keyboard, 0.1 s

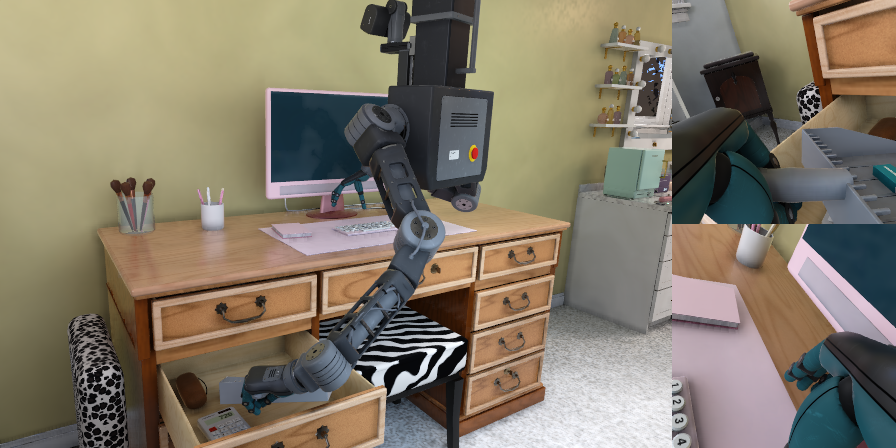R 58 342 1821, -6 99 -12, -98 -3 21, 96, tips 15 -12 123, 21 106 124, 4 106 125, -13 107 122. L -147 606 936, -22 89 39, 96 27 -6, 0, tips 13 -39 122, 20 -45 124, 4 -47 122, -12 -43 119. Base. Camera 1250, 1 22 97, 100 -3 0

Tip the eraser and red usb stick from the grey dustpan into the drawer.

L> d1 r3 w7 k3
